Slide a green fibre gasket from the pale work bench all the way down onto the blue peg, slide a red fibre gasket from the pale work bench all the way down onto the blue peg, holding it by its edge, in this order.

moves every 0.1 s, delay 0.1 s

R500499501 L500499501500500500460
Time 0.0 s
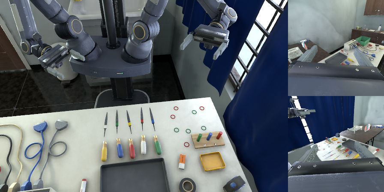C550 R432632397586507449449502414110e370562468 L548604384441507419420512559110e533559477

L501504500502498500460
L504511499505495499460
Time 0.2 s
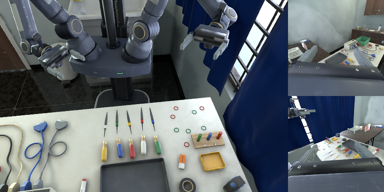C550 R432632397586507449449502414110e371562468 L548604384442507419420511559110e533559477

R499500501 L507519498509492499460
L510526498512490499460
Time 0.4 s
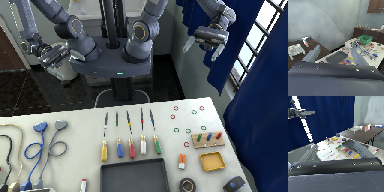C550 R432632397586507449449502414110e371562468 L549607384445512417417509556086e532559478

L511531497514488498460
L511533497514487498471
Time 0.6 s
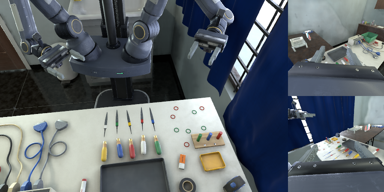C550 R431632397586507449449502414110e370562468 L552615383454522414412504548050e532559479

L512534496514487498500
L512535496514488498500
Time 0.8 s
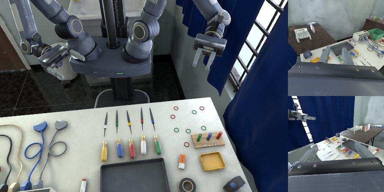C550 R431632397586507449449502414110e370562468 L554620382460529413409501542036e531559479

L512537496515488498500
L511538497514488498500
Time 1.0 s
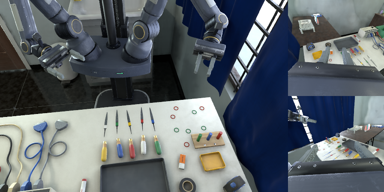C550 R431632397586507449449502414110e370562468 L556628381468539413406498533036e532559478

L512539497514487498500
L512541497514487498500
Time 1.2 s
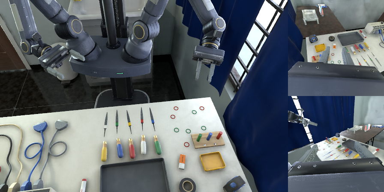C550 R431632397586507449449502414110e370562468 L559637380477548415403496525036e533559477

L512542497514487498500
L512543497514488498500
